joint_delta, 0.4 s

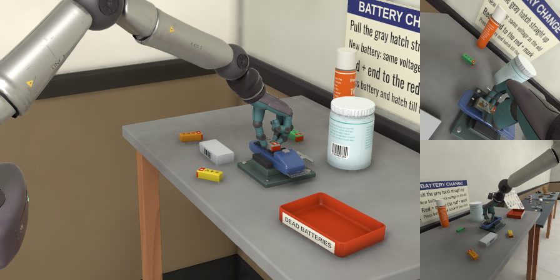R joints -34 57 -6 61 -8 27 21, 685 354 1037, 0 0 -100, 96 29 0, 18, tips 15 31 124, 24 64 125, 6 64 125, -10 40 65, -21 39 59. Torso joints 798. Base. Camera 302 -1090 1633, 15 92 -37, 99 -17 -1

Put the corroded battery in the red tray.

R501490502500500510497484t503530487i498486495m499486494r500500496l501500497
